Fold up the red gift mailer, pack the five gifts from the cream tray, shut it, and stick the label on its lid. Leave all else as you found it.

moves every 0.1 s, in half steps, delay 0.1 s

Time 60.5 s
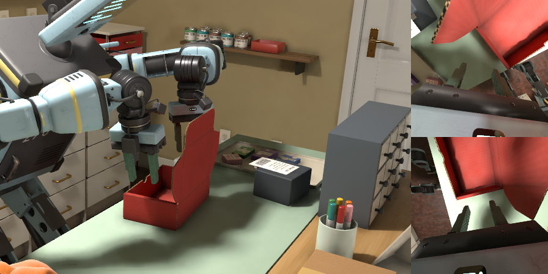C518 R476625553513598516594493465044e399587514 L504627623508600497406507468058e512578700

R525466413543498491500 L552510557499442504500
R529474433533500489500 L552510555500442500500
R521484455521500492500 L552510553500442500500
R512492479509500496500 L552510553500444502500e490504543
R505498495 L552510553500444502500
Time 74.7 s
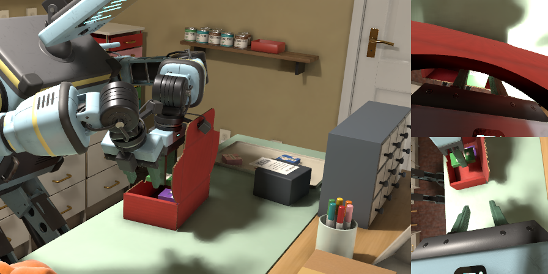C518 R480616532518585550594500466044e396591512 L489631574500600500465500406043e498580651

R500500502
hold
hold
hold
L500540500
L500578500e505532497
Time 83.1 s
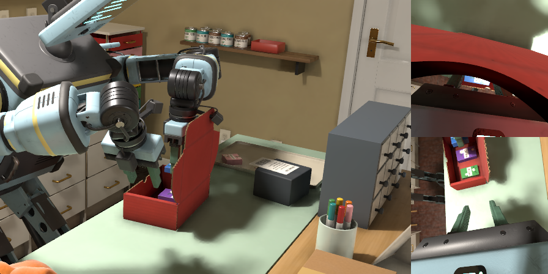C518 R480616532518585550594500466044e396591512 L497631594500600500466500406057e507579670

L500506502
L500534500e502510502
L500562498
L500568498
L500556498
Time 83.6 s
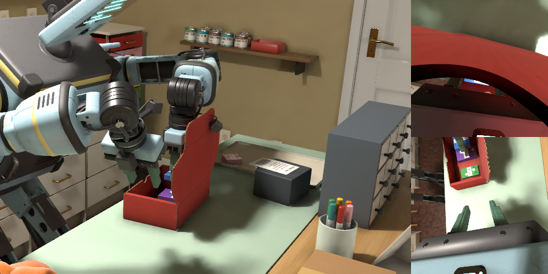C518 R480616532518585550594500466044e396591512 L497638594500600500466500406057e508582669

L500540500
L500526500500500500514
L500514500500500500512
hold
hold
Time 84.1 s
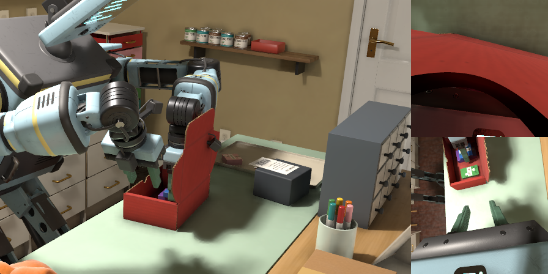C518 R480616532518585550594500466044e396591512 L497648593500600500466500406069e508588669

L500492500
Re500500500 L498446502e496468503
L498404511e495446513
L506412548500496500500e506450550
Re500498500 L519450592500494500505
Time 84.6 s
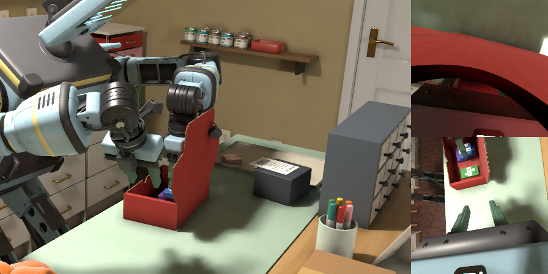C518 R480616532518585550594500466044e396591512 L497638594500600500466500406069e508582670

L530478618500492500500
L535490623500488500500
L543506622502482502500
L554508616502476502500
L564514614502468502500
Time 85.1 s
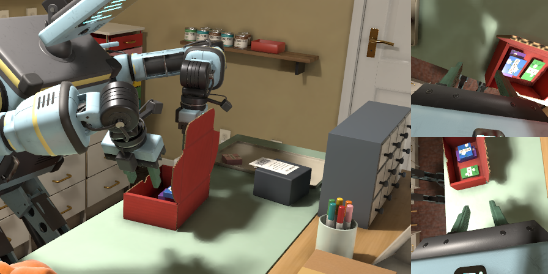C518 R480616532518585550594500466044e396591512 L504631623500600499475499403074e512579700

L569516608500464500500
L571516606500464500500e476516601
L571516606502464500500e472516591
L570516604502464500500e469514580
L565516597502466500500
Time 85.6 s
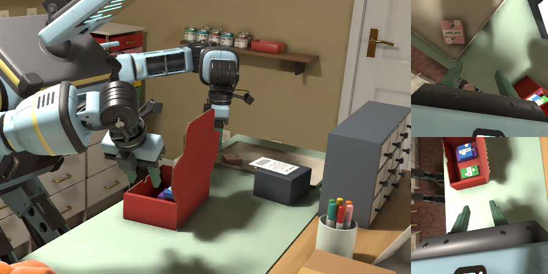C518 R480616532518585550594500466044e396591512 L523635653500600499507499400074e507584728

L550510576500474500500
L533508550500484500500
L517504525502492500500
hold
hold
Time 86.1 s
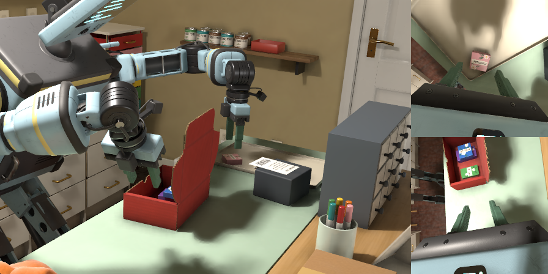C518 R480616532518585550594500466044e396591512 L534638671499600500528500404074e501587740

hold
L500530498500498500500
L500558498
L498560498
L498546500
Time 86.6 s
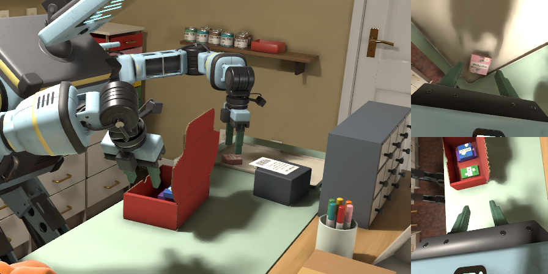C518 R480616532518585550594500466044e396591512 L534642670499600500529500404074e502589739

L498532500
L500520500500500498462
L500510500
hold
hold
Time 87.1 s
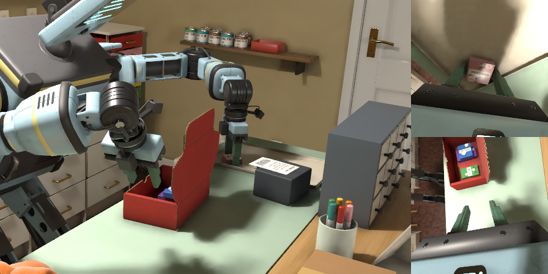C518 R480616532518585550594500466044e396591512 L534652670500600500529500404054e502592740

hold
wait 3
L502496500
L500480500
L497460496
Re500502500 L488434482500506500500e504472489
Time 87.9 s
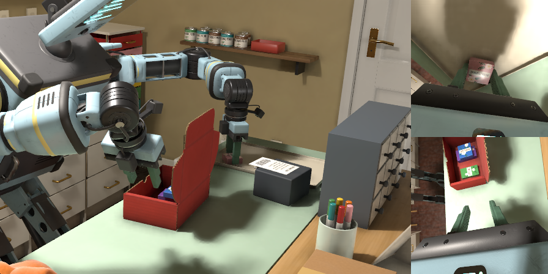C518 R480616532518585550594500466044e396591512 L534650670500600500529500404048e502592740

L474420460500514500500
L453436430500526502500
L437466409500534502500
L430482398500538500500e531478420
L430484396500538500500e527472413
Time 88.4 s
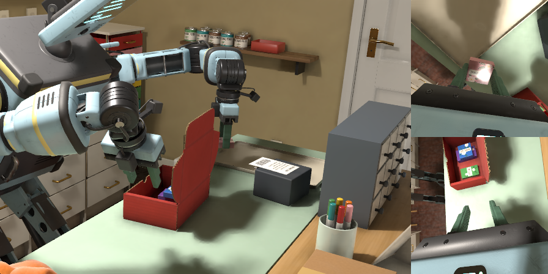C518 R480616532518585550594500466044e396591512 L525635656500600500512500401048e506585730

L430484396500538500500
L432486396498536500500
L437488392498532502500
L445494389500524502500e505482385
L454498383500516500500
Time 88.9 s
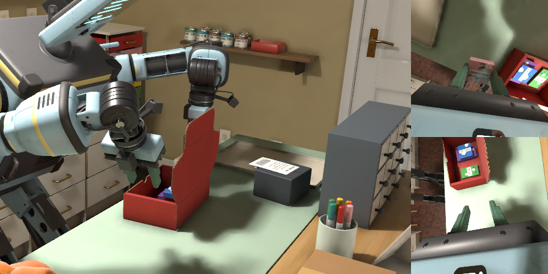C518 R480616532518585550594500466044e396591512 L507631628500600500478500402048e512580704

L461500379498508498500
L465504379498506500500
L467504378498506500500e470500382
L467504380e460500386
L468502384498504498500e451500388
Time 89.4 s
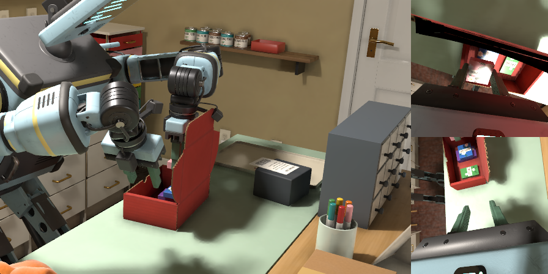C518 R480616532518585550594500466044e396591512 L496631595499600501468500405048e508578671

Re496496499 L475504405
L482502430500502498500
L492498463
hold
L504500499498500500500
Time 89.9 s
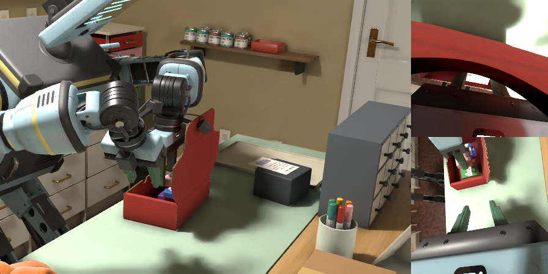C518 R480616532518585550594500466044e396590512 L489631573500600501466501406048e497579649

hold
L500506500
L500534502
L502566502
L500572502
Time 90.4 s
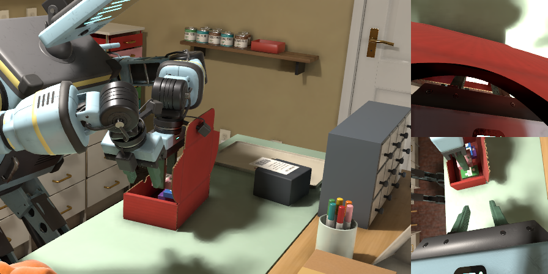C518 R480616532518585550594500466044e396590512 L489634573500600500466500406048e497580649

L500560500
L500544500
L500530500500500500514
L500514500500500500512
hold
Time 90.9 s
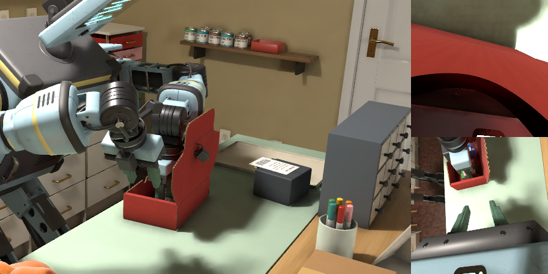C518 R480616532518585550594500466044e396590512 L490649573500600500466500406054e499589649

hold
L500492500
L498450502e498470502
L498408509e500444510
L506408538
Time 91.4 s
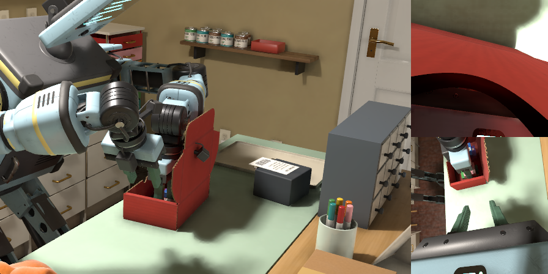C518 R480616532518585550594500466044e396591512 L490645573500600500466500406060e499587649

L516436570500500498523
L530468598500498498500
L535486611500498498500e545486609
L536494617500498498500e538488615
L535496620502498498500
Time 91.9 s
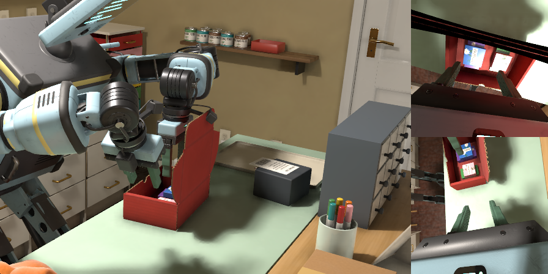C518 R480616532518585550594500466044e396590512 L495630593502600499466499406083e507577669

L536498619502498498500
L538496617500498498500
L547498613500498498500e503506616
L560498606501498496500e495504613
L580498590501496496500
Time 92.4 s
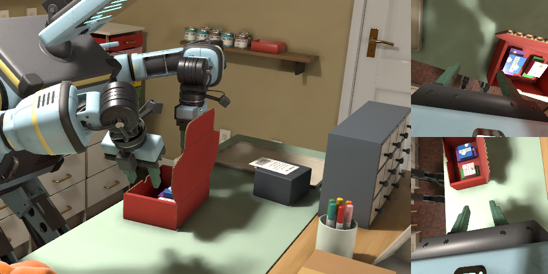C518 R480616532518585550594500466044e396590512 L505629624504600498468499405083e512578701

L594500573499496494500
L606500560499496494500
L609500555499496494500
L611500553498496492500e492504530
L613502553498496492500
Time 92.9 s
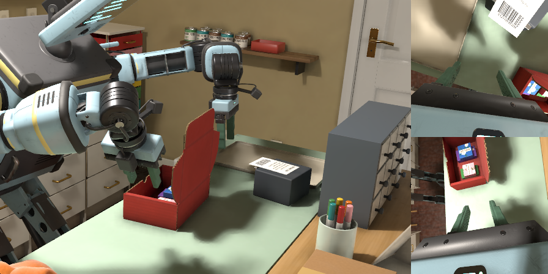C518 R480616532518585550594500466044e396590512 L530628644509600497471500404083e509582720

L612500551498496492500
L614504548498496492500
L616512529499496494500
L616520507499496494500e516508450
L606530480e521506422
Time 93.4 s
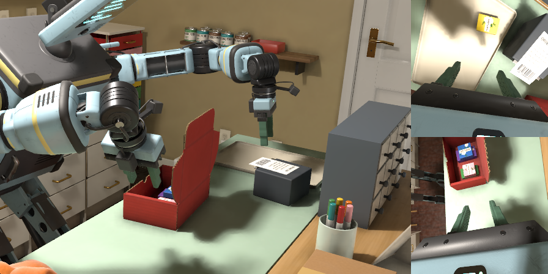C518 R480616532518585550594500466044e396590512 L560629657515599496475499403083e509584722

L592536463e518512407
Re500504500 L570532461
L547522472
L523510483
hold
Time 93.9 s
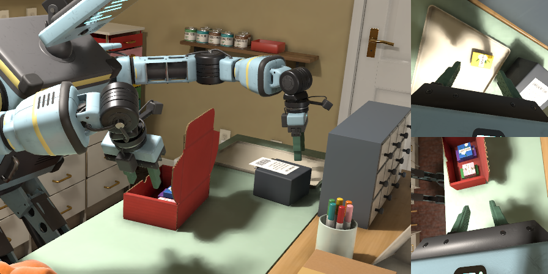C518 R480617532518585550594500466044e396591512 L582637651516599496476500403083e513588701

hold
hold
hold
hold
L501530496500498500500
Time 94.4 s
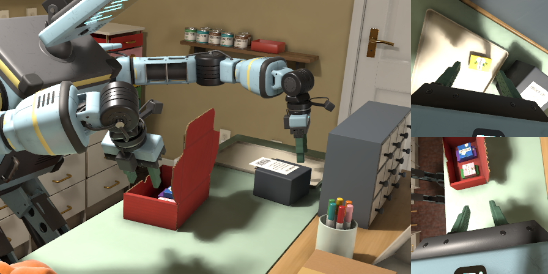C518 R480616532518585550594500466044e396590512 L583637650517599496476500403083e513588699

L503556493
L503560493500498500500
L502544498
L500530500
L500520502500500500462e500504500
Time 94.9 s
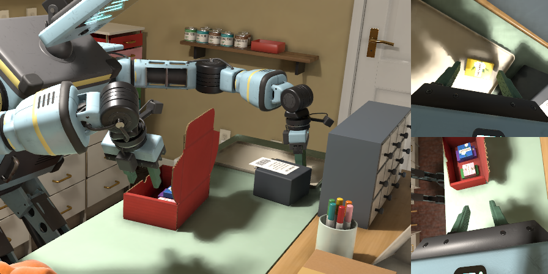C518 R480616532518585550594500466044e396590512 L583649649517599496477500403083e514593698

L500512500e500498498
hold
hold
hold
hold
hold
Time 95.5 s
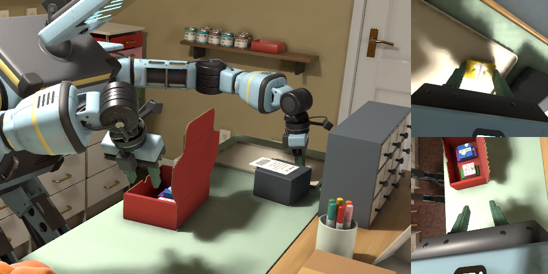C518 R480616532518585550594500466044e396590512 L583651649517598496477500403059e514594698

hold
L500496500
L500480500
L498458500
L483428508
L462408516
Re500502500 L438424527e489460576
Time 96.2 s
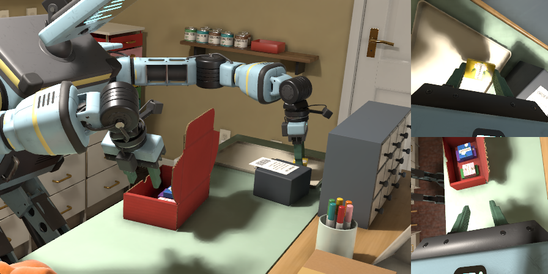C518 R480616532518585550594500466044e396590512 L581640650517598496477500403059e513590700

L419454533e483470587
L403472524
L386478503500502502500
L378486480500504502500
L378494462500504502500
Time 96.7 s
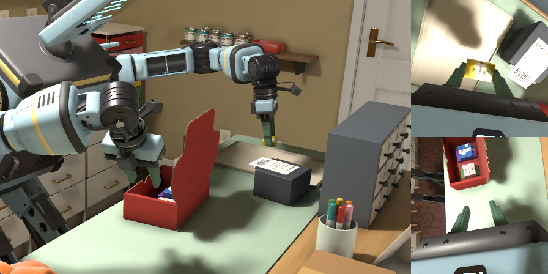C518 R480616532518585550594500466044e396591512 L556629654518598496476500403059e509583721

L380500451500504502500e499488496
L381502447500506502500
L381502445500506502500
L383500446500506502500
L388502439e511484445
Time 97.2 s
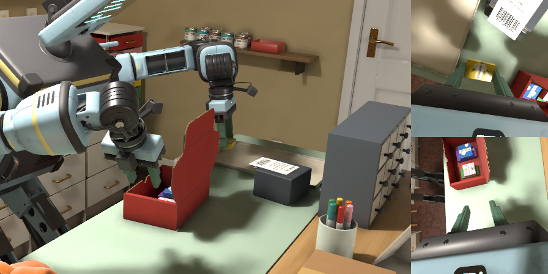C518 R480616532518585550594500466044e396590512 L524628640518598495472500404059e509581720

L397504425500504502500e511476424
L417504405500506502500
L441508390
L459510380498504500500
L469510378498504500500e487496376
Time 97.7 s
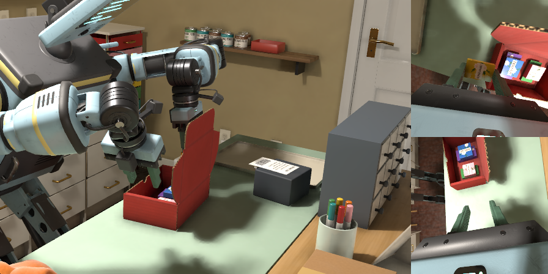C518 R480616532518585550594500466044e396591512 L503629620516599495468501405059e511577697

L473508389498504500500
L480506414
L489506445
L495502476
hold
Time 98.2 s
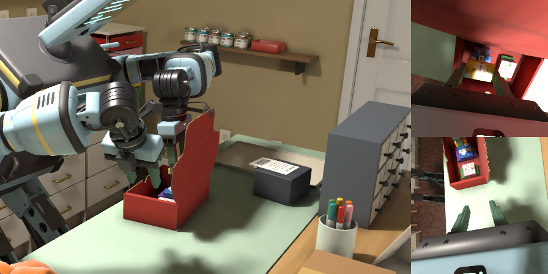C518 R480616532518585550594500466044e396591512 L497632594516599495466500406059e507577671

hold
hold
hold
L502534500
L502566500
L500566502e505528497
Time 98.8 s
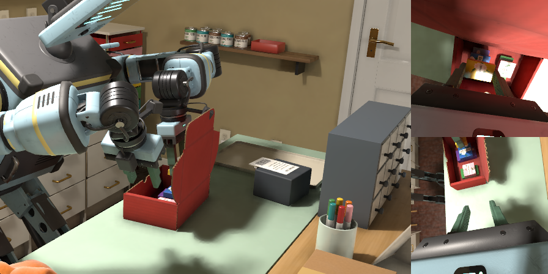C518 R480616532518585550594500466044e396591512 L497634593516599494466500406059e508579671

L500542500500502500514
L500520500500502500512
L500508500500500500500
hold
R502500500502500500496 L498490502
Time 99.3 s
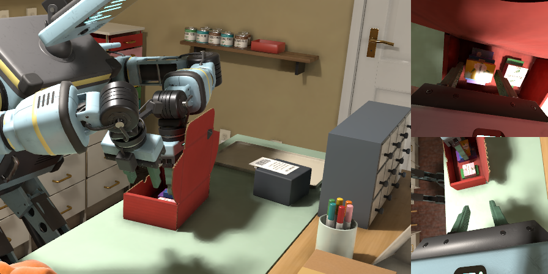C518 R480616532518585550594500466044e396590512 L497644594516599494465500406071e508583670

R506498501506500499500 L497448507498506500500
R511498504510500498500 L495408513494514501500
R513498505511500496500 L496414529489530504500
R515498503511502496500 L501440543485546507469e518490586
R515498503512502498500 L502458551483554508500e517504594
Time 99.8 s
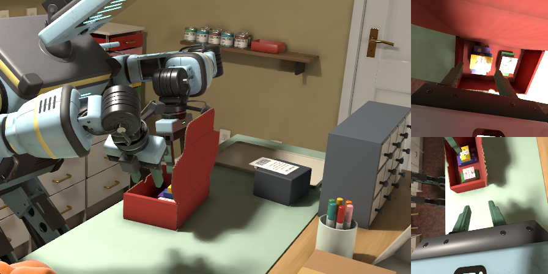C518 R482616532520581555594500466040e398592513 L496630597514598488455495411071e509578677

R515498505514500497500 L500462551481554508500e513514593
R515498503513500495500 L501464553482554510500e507516593
R515498503511500496500 L502466551481554508500
R515498505511500496500 L506466542478554504500
R516494507513500495500 L515466532475552499500
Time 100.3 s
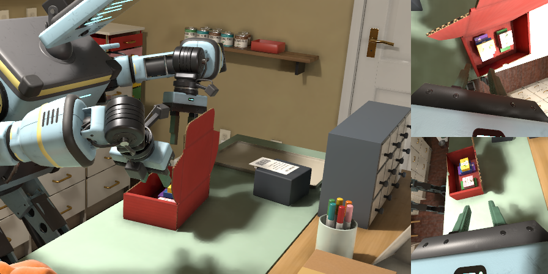C518 R486616533522574564594501465040e401595514 L497619611496595468419478446040e512581702

R516500509512500498500 L526472517470548492500
R516498509512500498500 L531476504465544487500
R515498511510500498500 L535478499462542485500
R511500514505500497500 L538476496462540483500e492528540
R509500514504500497500 L538476496462540483500e492526532
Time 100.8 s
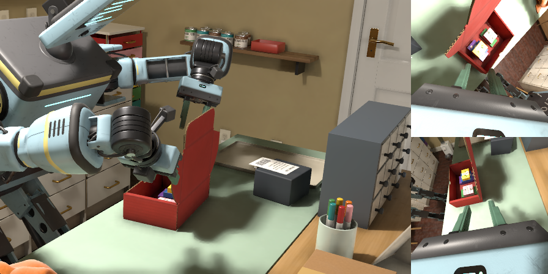C518 R490615536524566571594502466040e404597516 L503611615485583447403478493040e511589717

R507498513 L540476496462540483505e494526522
R504502511 L557480490465538487500e499530506
R504500509 L578482484471530488500
R504502507 L595494475482518491500
R504500507 L596504472
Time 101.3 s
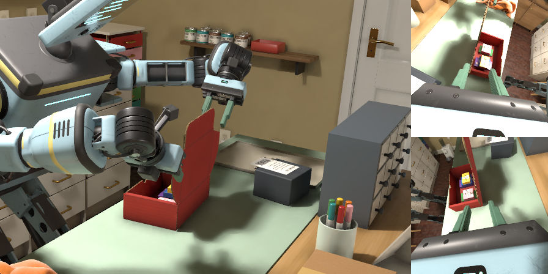C518 R492615539525564572594502466040e405597516 L518605613473566430405495532045e510596720

R504500507 L566524484
R502500508 L530534498
L511526502
L502508502
hold
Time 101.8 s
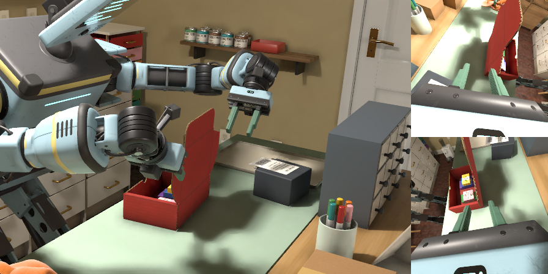C518 R492614541525564572594502466040e405598516 L533610610472564428406498535045e512600713

hold
R513506532 L495514495e500498500
R525512564 L490526490
R530516580500500502500 L490528490
R529516574e523506514 L492524491500500502500
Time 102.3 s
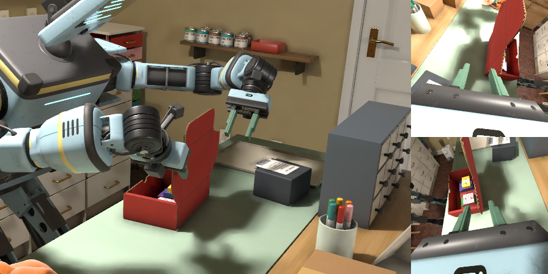C518 R494615545525564572594502466040e407598517 L532612609472564428406498534045e512600713

R523514565 L492518491
R519510551500500500460 L492516491
R510506529 L494512493
L495510495
R500500500 L487506498
